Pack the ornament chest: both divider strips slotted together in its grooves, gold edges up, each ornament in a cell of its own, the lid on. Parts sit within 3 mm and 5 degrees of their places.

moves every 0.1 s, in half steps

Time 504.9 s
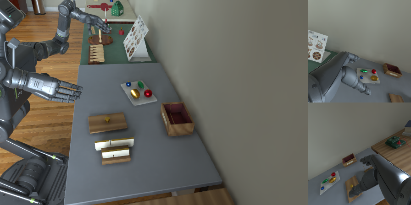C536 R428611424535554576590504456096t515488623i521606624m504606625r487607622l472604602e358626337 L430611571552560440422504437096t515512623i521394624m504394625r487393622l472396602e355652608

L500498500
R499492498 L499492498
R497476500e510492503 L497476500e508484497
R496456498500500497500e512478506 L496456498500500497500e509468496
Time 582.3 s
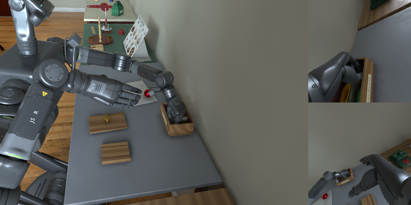C536 R480596401532554578591504459096t515488623i521606624m504606625r487607622l472604602e418618316 L537683462500600500433500574000t515464624i516443625m507456567r490458560l479459554e464639533

Lt500499500i500502500
Lt500500501i499500500m500500499r500500499
L497490502t500501500i500499500m500500499
L497476502i500498500
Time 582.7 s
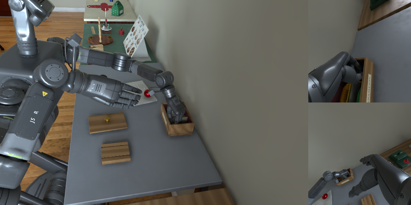C536 R480596401532554578591504459096t515488623i521606624m504606625r487607622l472604602e419618316 L536683462500600500433500574000t515465624i516443625m507456567r490459559l479459554e464639533

L496458505i500499500
L494446512502502496500
L486444528504504492500i500499500m500500502r500500501l500500501
L475452546509508488500t500501500i500498500r500501504
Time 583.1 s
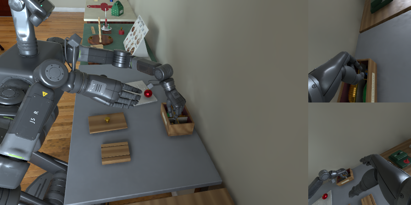C536 R480596401532554578591504459096t515488623i521606624m504606625r487607622l472604602e418618316 L535673465503600502434500575001t515465624i516442625m507456568r490459560l478459554e464635536

L464460569512510483500m500500502r500501505l500500502e468476571
L455470586516514478500m500500502r500501505
L447476597519516476500i499499500m500500502r500500502l500500502
L445480601521516474500m500500502r500500502
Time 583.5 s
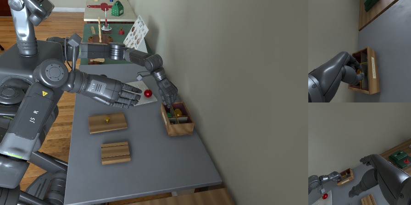C536 R480596401532554578591504459096t515488623i521606624m504606625r487607622l472604602e418618316 L528668479516598511440501580003t515466624i516440625m507456570r490460565l478459556e456632552

L445480603520516473500t500501501m499500502l500500502
L447486602518516474500m499500502
L445492603518516474500m500500502
L445500603517516472500m500500502l500501501
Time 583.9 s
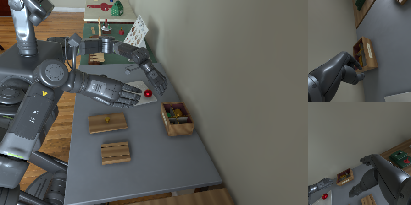C536 R480596401532554578591504459096t515488623i521606624m504606625r487607622l472604602e418618316 L519665500536591520449501586004t515467625i516440625m506456572r490460566l478459558e440629569

L445504603516516471500m500500502
L446506605516516468500
L449508598516516471500l501501501
L453512590514514475500
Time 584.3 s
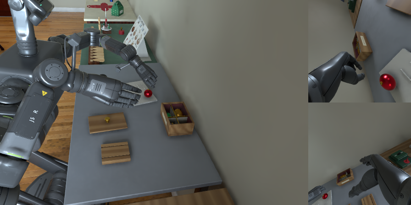C536 R480596401532554578591504459096t515488623i521606624m504606625r487607622l472604602e418618316 L508666522558578524460501592004t515467625i516440625m506457574r490460566l478461559e416624582

L462514573510512480500
L472514553506508485500
L486510531504504492500
L495506514
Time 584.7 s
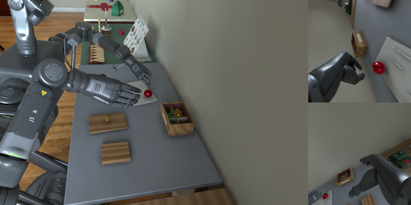C536 R480596401532554577591504459096t515488623i521606624m504606625r487607622l472604602e418618316 L504668532566571525465500594004t515467625i516440625m506457574r490460566l479461560e402619586

L500504503502500499500
hold
hold
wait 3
L503498498
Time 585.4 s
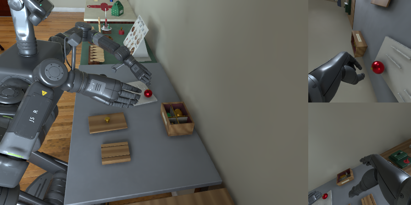C536 R480596401532554577591504459096t515488623i521606624m504606625r487607622l472604602e418618316 L504669532566570525465500594004t515467625i516440625m506457574r490460566l479461560e402619586

hold
hold
hold
L499510498t500502500i500498500
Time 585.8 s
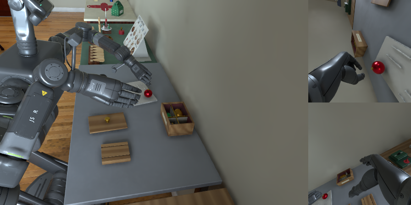C536 R480596401532554577591504459096t515488623i521606624m504606625r487607622l472604602e418618316 L504668532566570525465500594004t515467625i516440625m506457574r490460566l479461560e402619586

L498522497t500503500i499497500
L498534497
L500536497i500498500
L500534497
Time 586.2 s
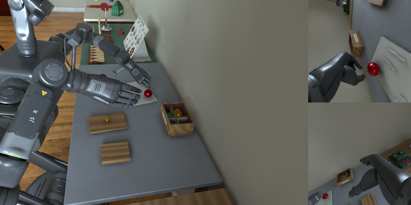C536 R480596401532554577591504459096t515488623i521606624m504606625r487607622l472604602e418618316 L504675531566570525465500594008t515470625i515437625m506456574r490460566l479461560e403620586

L499528498
L497522500
L500514500
hold
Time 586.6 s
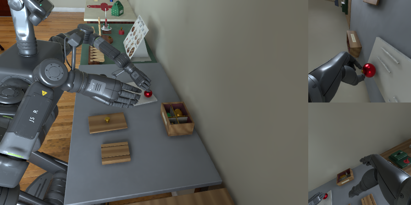C536 R480596401532554577591504459096t515488623i521606624m504606625r487607622l472604602e418618316 L504679531566570525465500594008t515470625i516437625m506456574r490460566l479461560e404622585

hold
hold
Lt500496500i500501500
Lt500494500i500504501
Lt500494500
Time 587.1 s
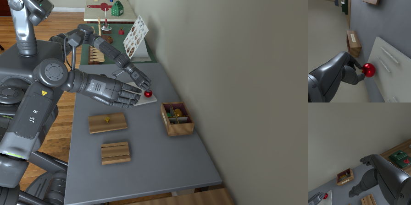C536 R480596401532554577591504459096t515488623i521606624m504606625r487607622l472604602e418618316 L504679531566570525465500594005t515467625i516438626m506456574r490460566l479461560e404622585

Lt500494500i500506500
L500500500t501494499i501508499
Lt501493499i501508499
Lt501498499i501508499
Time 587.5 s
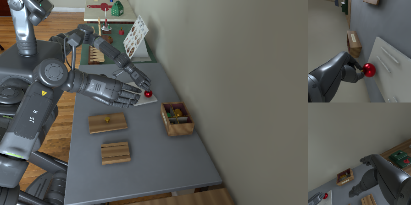C536 R480596401532554577591504459096t515488623i521606624m504606625r487607622l472604602e418618316 L504679531567570525465500594000t514464625i516442627m506456574r490460566l479461560e404622585

Lt501495498i501506498
Lt501492497i501508497m500500497r500500497l500500498
Lt501490497
Lt501491498m500500497r500500497l501500497
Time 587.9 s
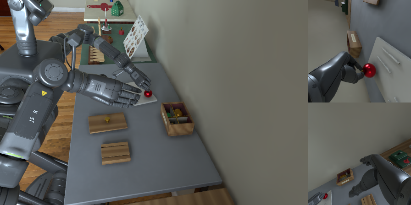C536 R480596401532554577591504459096t515488623i521606624m504606625r487607622l472604602e418618316 L504679531567570525465500594000t514463624i516443626m506456572r490460564l479461558e404622585

Lt501492498m500500497r500500497
Li501508497m500500497r500500497l501499497
hold
L500500500m500500497r500499498l500499498
hold
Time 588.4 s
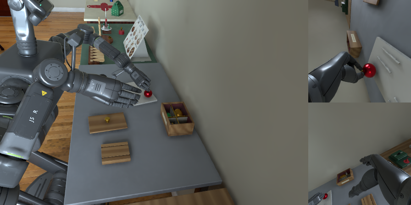C536 R480596401532554577591504459096t515488623i521606624m504606625r487607622l472604602e418618316 L504679531567570525465500594000t514463625i516443626m506456569r490460561l479460555e404622585

hold
L500498500t501493498i501507498r500499499
hold
L500496500
Lt502494498r499500500
Li501506498m500500501r499500501
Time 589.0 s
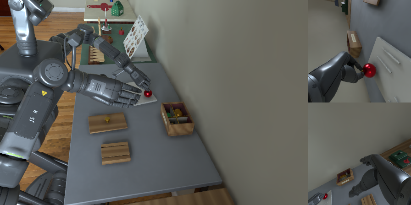C536 R480596401532554577591504459096t515488623i521606624m504606625r487607622l472604602e418618316 L504678531566571525465500594000t514463625i516443626m506456567r490459559l479460554e404622585

Ll500500501
Lr500500501
hold
hold
L500486500
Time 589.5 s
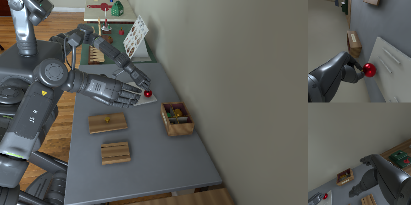C536 R480596401532554577591504459096t515488623i521606624m504606625r487607622l472604602e418618316 L504678531566570525465500594000t515463624i516443626m506456568r490459560l478460555e404621585

L502472499
L502456499
L502452496500502500500
L508450487t500494498
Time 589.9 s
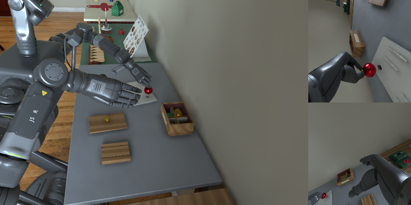C536 R480596401532554577591504459096t515488623i521606624m504606625r487607622l472604602e418618316 L504672531566570525465500594000t515463624i516443626m506456568r490459560l478460555e403620586

L518452474500506500500
L532458453500508500500
L543464438500512500500e566516485
L553472421500514500500e585522477
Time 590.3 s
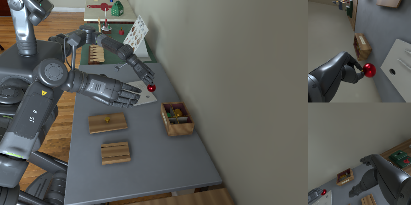C536 R480596401532554577591504459096t515488623i521606624m504606625r487607622l472604602e418618316 L509664523568571521470500595000t515463624i516443626m506456568r490459560l478460555e411622584

L560474413500516500500
L563476408500518500500
L563478408500518500500
L563480408500518500500
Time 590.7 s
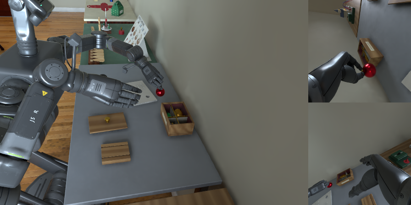C536 R480596401532554577591504459096t515488623i521606624m504606625r487607622l472604602e419618316 L521659506569571514481500598000t515463624i516443626m506456568r490459560l478460555e429627576

L562486406500518500500
L562492406499518498500
L562498406499518498500
L563500408499518498500
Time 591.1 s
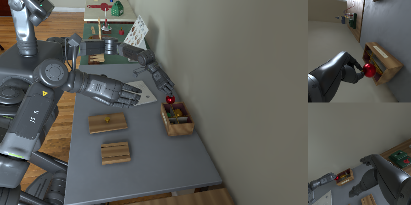C536 R480596401532554577591504459096t515488623i521606624m504606625r487607622l472604602e419618316 L532658489570571506492500600000t515463624i516443626m506456568r490459560l478460555e447630563

L561502412502518499500
L557502415502516499500
L549506426500514500500t500493499i501508498
L538506444499510498500r500500499l500500499e537500442
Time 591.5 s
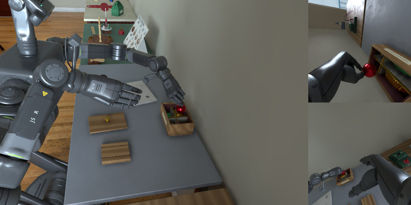C536 R480596401532554577591504459096t515488623i521606624m504606625r487607622l472604602e419618316 L545659469570571497504499600000t515463624i516443626m506456568r490459560l478460555e459631548

L525504464499508498500t500492498m500500499
L511502482t501493498i501507498
Lt501494498i501506498
Lm500500501
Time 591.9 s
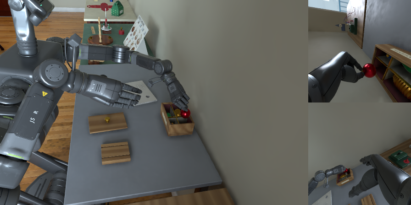C536 R480596401532554578591504459096t515488623i521606624m504606625r487607622l472604602e418618316 L549660464570571495508500600000t514463625i516443626m506456567r490459559l478460554e462631542

Lr500500501l501500501
hold
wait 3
L495498504
hold
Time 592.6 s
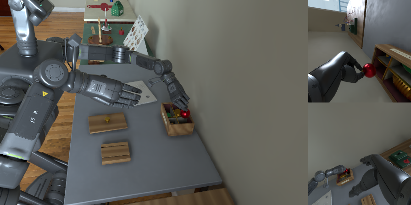C536 R480596401532554578591504459096t515488623i521606624m504606625r487607622l472604602e418618316 L548660464570571495508500600000t514463625i516443626m506456568r490459560l479460555e462631542

hold
hold
L498508501
L498520501
L497536502
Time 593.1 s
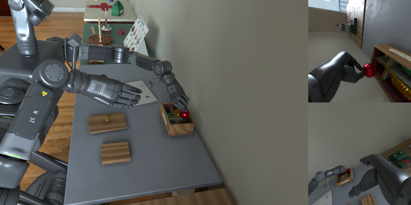C536 R480596401532554578591504459096t515488623i521606624m504606625r487607622l472604602e418618316 L548661464570571495508500600000t514463625i516443626m506456568r490459560l479460555e462632543

L498544501
L498552501
L498552501
L497548502
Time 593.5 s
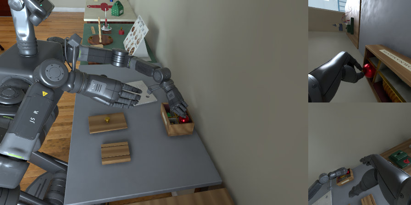C536 R480596401532554578591504459096t515488623i521606624m504606625r487607622l472604602e418618316 L548672464570571495508500600000t514463625i516443626m506456568r490459560l479460555e461637542

L497540502
L498528501
L498516501
hold
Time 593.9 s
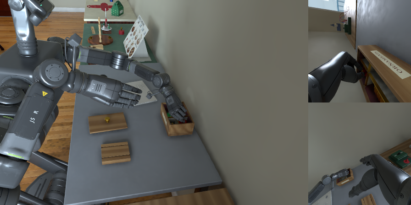C536 R480596401532554578591504459096t515488623i521606624m504606625r487607622l472604602e418618316 L548678464570571495508500600000t514463625i516443626m506456568r490459560l479460555e460640541

hold
hold
Lt500497499i500503499
Lt499500500i500501500
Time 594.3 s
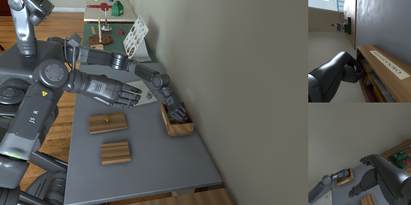C536 R480596401532554578591504459096t515488623i521606624m504606625r487607622l472604602e418618316 L548678464570571495508500600000t514463625i516443626m506456568r490459560l479460555e460641541

Lt500501500i500499500
Lt500502500i500498500
Lt501502500i500498500
Lt501503500i500497500
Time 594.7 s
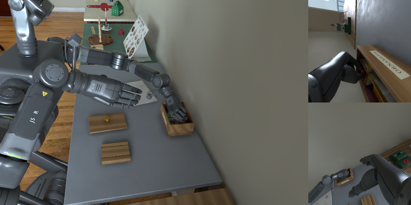C536 R480596401532554578591504459096t515488623i521606624m504606625r487607622l472604602e418618316 L548678464570571495508500600001t514465625i516442626m506456568r490459560l479460555e460641541

Lt501505500i499494500m500500502r500500502l500500502
Li499496499
Lt500501499m500500502r500500502
Lm500500502r500500502l500500502
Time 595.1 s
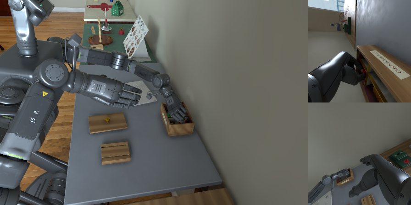C536 R480596401532554578591504459096t515488623i521606624m504606625r487607622l472604602e418618316 L548678464570571495508500600008t515470625i515437626m506456570r490459562l478460557e460641541

L497490502500502500500t500499500i500501500m500500502r500500502
L492478503i500501500m500500502r500500502
L480464503500508500500m500500502l500500501
L459462506500514500500r500501501e488482531
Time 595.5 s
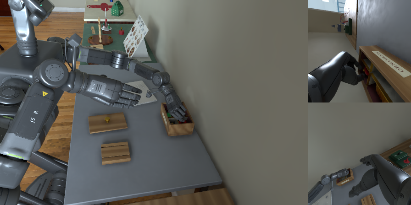C536 R480596401532554578591504459096t515488623i521606624m504606625r487607622l472604602e418618316 L547675464570571493510500599007t515469625i515438625m506456573r490459565l478460558e460639542

L436464508500524500500m500500502r500501501e478486544
L413472510498530501500l501501501e467494552
L397478509498538501500e459502556
L388484511498540501500e455504554
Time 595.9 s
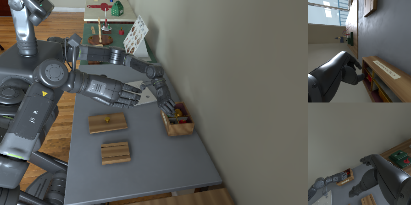C536 R480596401532554578591504459096t515488623i521606624m504606625r487607622l472604602e418618316 L534670465568571482525500597007t515469625i515438625m507456574r490460566l479461559e454638552

L386488511500542500500e456508548
L388490511500542500500e456504545
L387496509500542500500e458504541
L387498509498542501500e459504536
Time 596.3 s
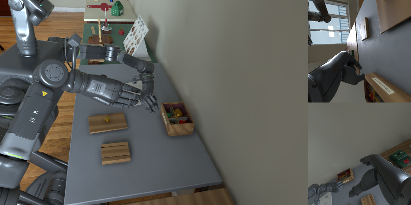C536 R480596401532554578591504459096t515488623i521606624m504606625r487607622l472604602e418618316 L510668467560571462553500585007t515469625i515438625m507456574r490460566l479461560e446638561

L387504509498542501500e461504532
L389504508498542501500
L389508508500542500500
L387510509501544502500
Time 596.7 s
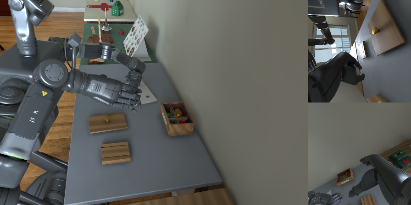C536 R480596401532554578591504459096t515488623i521606624m504606625r487607622l472604602e418618316 L488669468548570447575500567007t515469625i515438625m507456574r490460566l479461560e438639568

L387514509501544502500
L389518508501542502500e472502516
L396522508498540501500e475500514
L405522506498536501500
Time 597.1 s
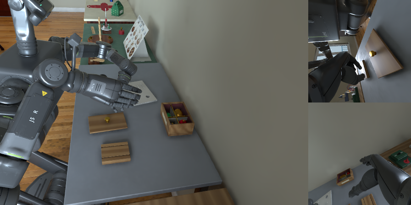C536 R480596401532554578591504459096t515488623i521606624m504606625r487607622l472604602e418618316 L468672469533571438589500546007t515469625i515438625m507456574r490460566l479461560e432639571

L424522505500530503500
L445518503501522502500
L467514502500514500500
L484508502
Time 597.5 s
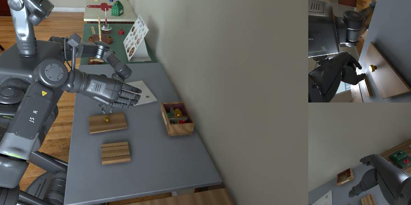C536 R480596401532554578591504459096t515488623i521606624m504606625r487607622l472604602e418618316 L453676470520571432596500528007t515469625i515438625m507456574r490460566l479461560e429641572

hold
hold
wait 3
L502500499
hold
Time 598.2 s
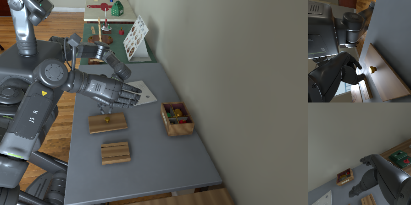C536 R480596401532554577591504459096t515488623i521606624m504606625r487607622l472604602e418618316 L453677470519571432596500527007t515469625i515438625m507456574r490460566l479461560e429641572

hold
hold
L500504500t500503500i500497500
L500508500t500508500i500492500
L502512499t500513500i499487500
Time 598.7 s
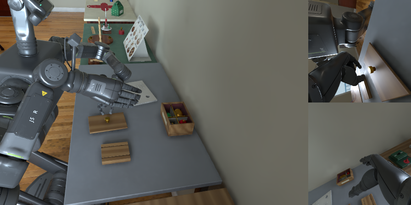C536 R480596401532554578591504459096t515488623i521606624m504606625r487607622l472604602e418618316 L453678470519571432596500528014t515473625i515433625m507456575r490460566l479461560e429642572

L502514499
L500518500i500494500
L500520500
L500520500
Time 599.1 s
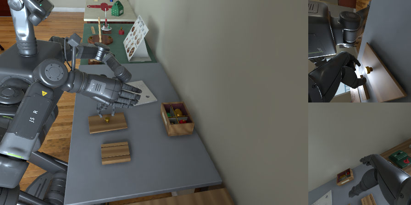C536 R480596401532554578591504459096t515488623i521606624m504606625r487607622l472604602e418618316 L453681469519571432596500528027t515482625i515425625m507456575r490460566l479461560e429643571

L499520498
L499520498
L500522500
L501518502
